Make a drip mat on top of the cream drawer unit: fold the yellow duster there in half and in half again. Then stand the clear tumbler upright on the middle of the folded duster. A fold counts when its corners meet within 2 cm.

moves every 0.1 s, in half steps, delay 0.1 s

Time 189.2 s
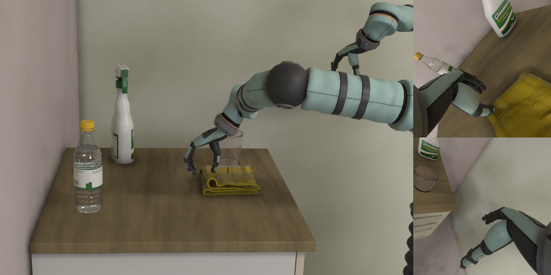C518 R601597690500600500441500581081t513490603i518589604m503590605e684556701 L505643632502600500600498507037t513485605i518436605m503436605e546573565

L504464500
hold
hold
hold
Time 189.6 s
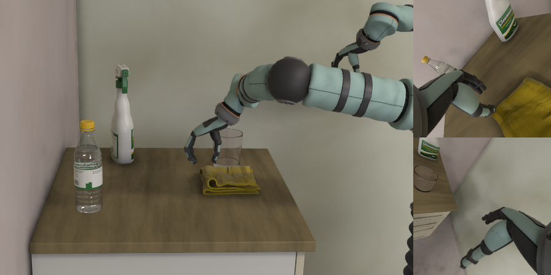C518 R601597690500600500441500581081t513490603i518589604m503590605e684556701 L505637633501600500600499507036t513485605i518437605m503436605e546571564

hold
L509476520500506502500t500502500i500497500m500498500
L518454541500514502500t500508500i500492500m500492500
L523446555500518500500t500513500i500487500m500487500
L526448565500522500500t500517500i500484500m500483500
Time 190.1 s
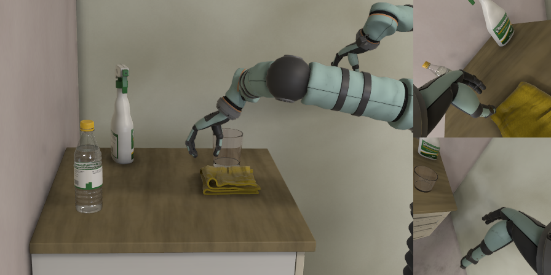C518 R601597690500600500441500581081t513490603i518589604m503590605e684556701 L506633637501600500600499502042t513488605i518433605m503433605e546570566

L530458574500524502500t500518499i500483499m500482500
L532472578500526502500t500518496i500483496m500482497e503496558
L532486580500526500500t500514495i500487495m500487496e505498560
L533494582502524500500
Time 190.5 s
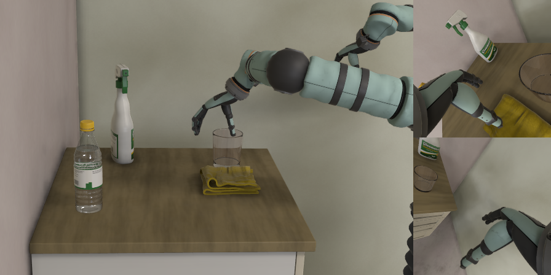C518 R601597690500600500441500581081t513490603i518589604m503590605e684556701 L512625653500600499599500484081t513509604i518412604m503412605e547568575

L532496580502524502500
L532498576500524502500
L528498565500520500500t501500500
L521498549502514500500t500500499
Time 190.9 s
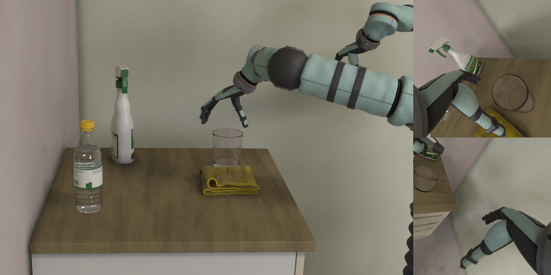C518 R601597690500600500441500581081t513490603i518589604m503590605e684556701 L519625671500600499594500466081t513517600i518404601m503404602e549570588

L513498525502508502500
L506498506
hold
L502496498
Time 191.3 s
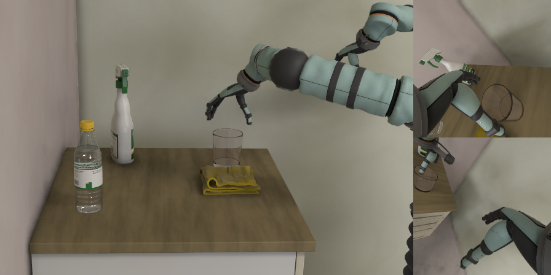C518 R601597690500600500441500581081t513490603i518589604m503590605e684556701 L522625678500600500591500459081t513517599i518404600m503404602e550571593

L502500498
L502516500
L504534500
L504542498
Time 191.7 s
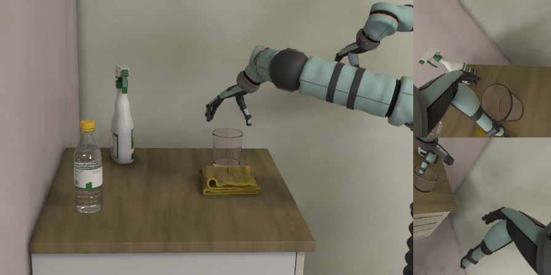C518 R601597690500600500441500581081t513490603i518589604m503590605e684556701 L521628678500600500591500460081t513517599i518404600m503404602e550573594

L502542498
L502538500
L504530500
L504516498
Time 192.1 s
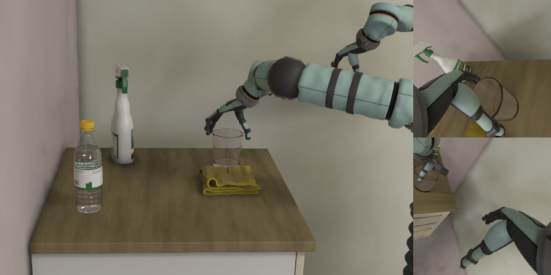C518 R601597690500600500441500581081t513490603i518589604m503590605e684556701 L521637678500600500591500460081t513517599i518404600m503404602e550577594

hold
hold
hold
Lt500495503i500506503m500505503
Lt500490505i500511505m500511503
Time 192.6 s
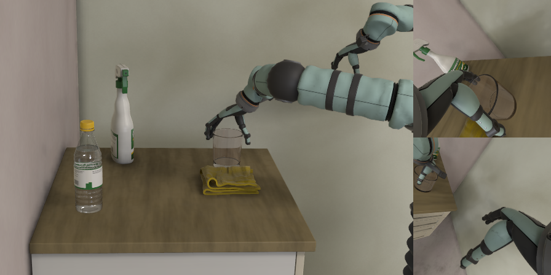C518 R601597690500600500441500581081t513490603i518589604m503590605e684556701 L521639677500600500591500460081t513517599i518404600m503404602e549578594

Lt500490505i500508504m500512503
Lt500495502i500498499m500511501
Lt501491502i500507502m500498500
Lt501480503i499517504m500499500
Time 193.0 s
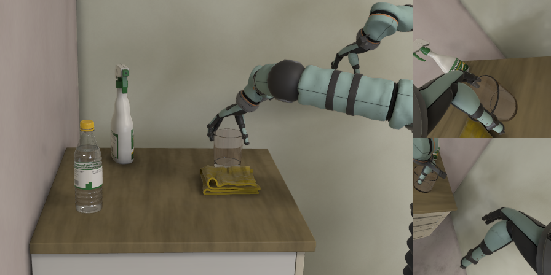C518 R601597690500600500441500581081t513490603i518589604m503590605e684556701 L522639677499600500591501460081t512514602i518405602m503416605e549578594

L502498500500500498500t501471504i499521505m500503501
Li499521504
Lt500477502i499520504
Lm500503500
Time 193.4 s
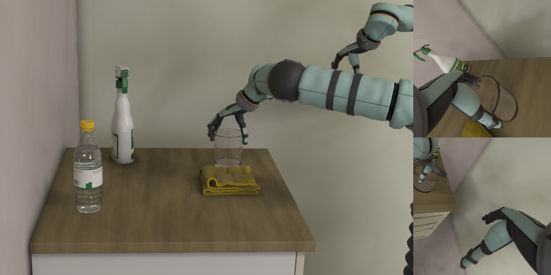C518 R601597690500600500441500581081t513490603i518589604m503590605e684556701 L522638677500600500591500460081t513508603i518409603m503417606e549578594

L502500500i500518504m500505500
hold
L502490498
L502476498t500483501i499520504m501508500
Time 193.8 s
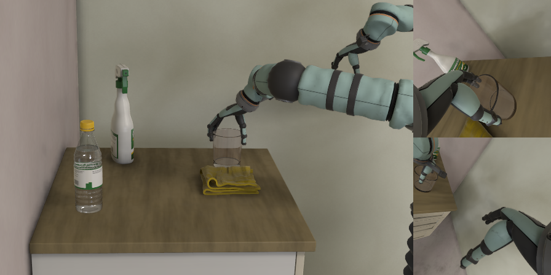C518 R601597690500600500441500581081t513490603i518589604m503590605e684556701 L522639677500600500591500460080t513504604i518408603m503414605e549578594

L502458496
L505444490
L507438474
L505440452
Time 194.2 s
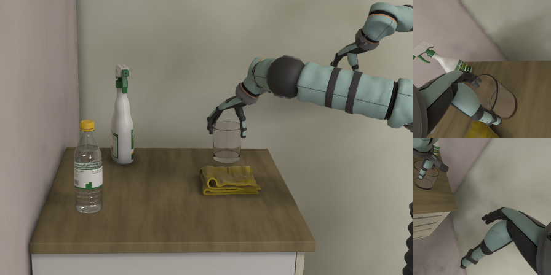C518 R601597690500600500441500581081t513490603i518589604m503590605e684556701 L521630676500600500591500460080t513504604i518410603m504414605e549573590

L504456434e493468438
L506476420
L505490414
L505498412
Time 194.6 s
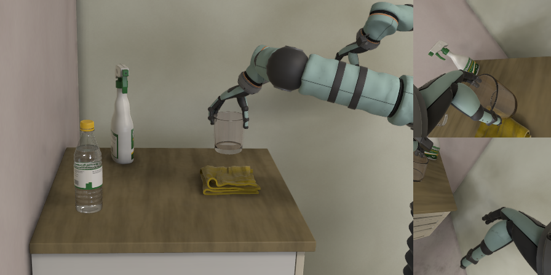C518 R601597690500600500441500581081t513490603i518589604m503590605e684556701 L522623660500600500591500460079t513504604i518410603m504414605e547567574

L506502418
L506510426
L505522446
L504534470
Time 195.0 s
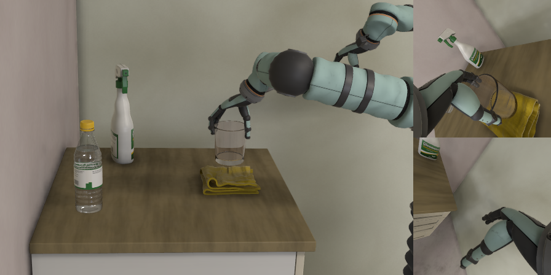C518 R601597690500600500441500581081t513490603i518589604m503590605e684556701 L522625645500600500591500459079t513504604i518410603m504414605e547567561

L503536488
L502528498
L502516500
hold
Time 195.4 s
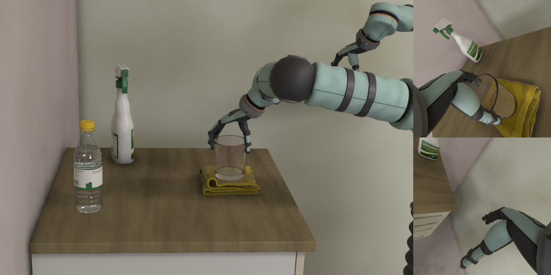C518 R601597690500600500441500581081t513490603i518589604m503590605e684556701 L522633641500600500591500460079t513504604i518410603m504414605e547569559

Lt500485501m500509501
hold
L504496500
L504498500t499489502i499514504m500507501
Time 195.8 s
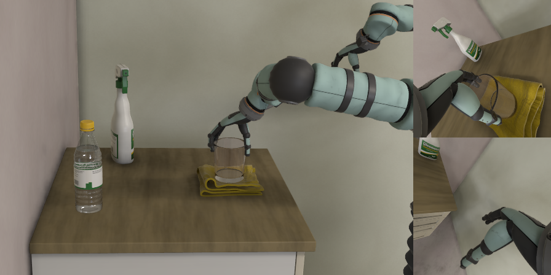C518 R601597690500600500441500581081t513490603i518589604m503590605e684556701 L522634641500600500591500460080t513504604i518410603m504414605e547570559

Lt500496501i500505502m500502500
Lt500499500i500499500m500499500
Lt500499500i500499499m500498500
Lt500500501i500500499m500498500
Lt500502500i500500499m500498500
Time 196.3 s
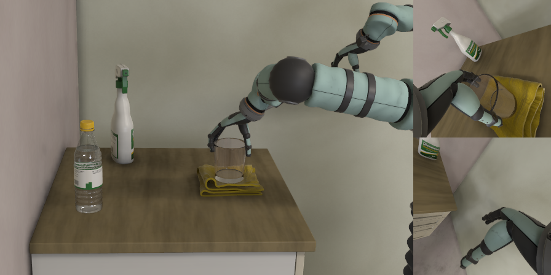C518 R601597690500600500441500581081t513490603i518589604m503590605e684556701 L522634641500600500591500460081t513506604i518406601m504412605e547570559

Lt500505499i500495497m500495499
Lt500512495i499488493m500492497
Lt500512494
Lt500506497i500496497m500497498
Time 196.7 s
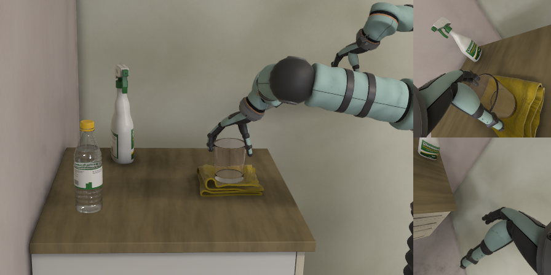C518 R601597690500600500441500581081t513490603i518589604m503590605e684556701 L522634641500600500591500460081t513513602i518401598m504407604e547570559

Lt500500499i500501501
Li500504502
L502492500t500498500i500504503
L502472500i500505503
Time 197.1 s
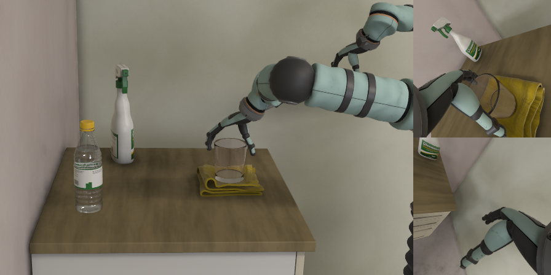C518 R601597690500600500441500581081t513490603i518589604m503590605e684556701 L522634641500600500591500460081t513518599i518398596m504404602e547570559

L504450500t501499500i500504503
L504432500i500504503
L504420500
L504426500
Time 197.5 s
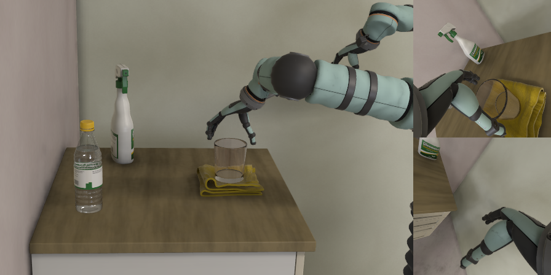C518 R601597690500600500441500581081t513490603i518589604m503590605e684556701 L522625641500600500591500460081t514517599i518403600m504404602e548567557

L502440500t499500500
L502464498
hold
hold
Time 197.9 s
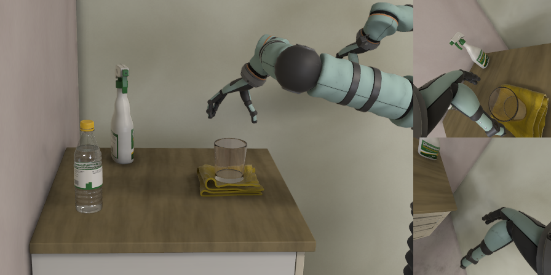C518 R601597690500600500441500581081t513490603i518589604m503590605e684556701 L522613641500600500591500460081t513517599i518404601m504404602e549563556

hold
hold
hold
hold
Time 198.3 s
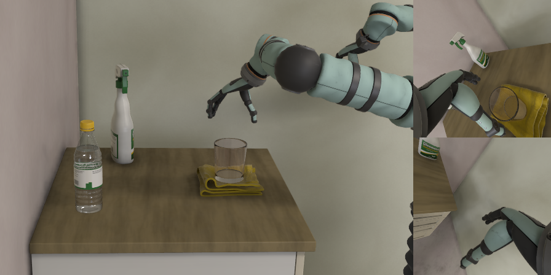C518 R601597690500600500441500581081t513490603i518589604m503590605e684556701 L522613641500600500591500460081t513517599i518404601m504404602e549563556

hold
hold
hold
hold
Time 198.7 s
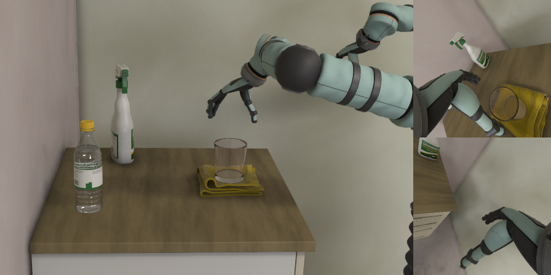C518 R601597690500600500441500581081t513490603i518589604m503590605e684556701 L522613641500600500591500460081t513517599i518404601m504404602e549563556

done
